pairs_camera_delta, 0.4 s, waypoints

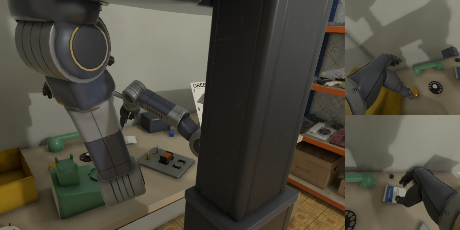R -214 35 1008, -32 83 45, -2 -48 88, 37, tips 15 21 125, 23 72 126, 7 72 126, -9 40 66, -21 39 59. L -334 -41 755, -20 76 62, 76 52 -39, 96, tips 15 12 123, 21 -106 124, 4 -106 125, -13 -107 122, -28 -104 102. Base. Camera 489, 5 -94 -34

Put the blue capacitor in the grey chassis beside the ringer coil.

R: position x=+56 y=-3 z=+31 rotation rx=-0.3 ry=+22.3 rz=+11.0 grip=-1 thumb thumb_x=+0 thumb_y=+0 thumb_z=+0 index index_x=+0 index_y=+0 index_z=+0 middle middle_x=+0 middle_y=+0 middle_z=+0 ring ring_x=+0 ring_y=+0 ring_z=+0 little little_x=+0 little_y=+0 little_z=+0 | L: position x=+0 y=+0 z=+0 | base forward=+0 left=+0 turn_left=+0.0
